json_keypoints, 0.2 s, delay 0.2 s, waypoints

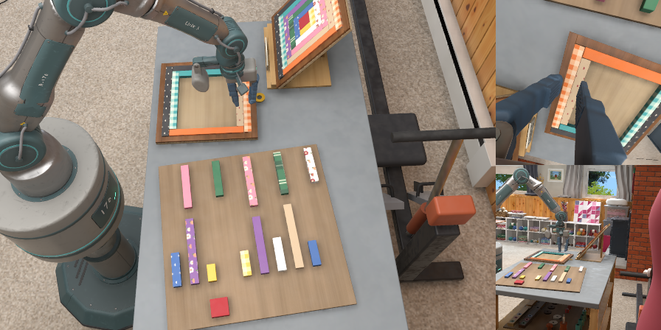R 486 327 86, 5 1 -100, -97 -23 -5, 28. Base. Camera 693 -458 1163, -12 47 -88, 98 18 -4
{"arm": {"points": [480.1, 325.3, 206.0, 509.0, 332.3, 87.3, 462.5, 321.1, 85.0]}, "base": [0.0, 0.0, 0.000]}

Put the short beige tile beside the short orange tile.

{"arm": {"points": [504.1, 280.1, 212.5, 534.6, 286.7, 94.2, 488.0, 276.0, 91.3]}, "base": [0.4, -0.6, 0.000]}
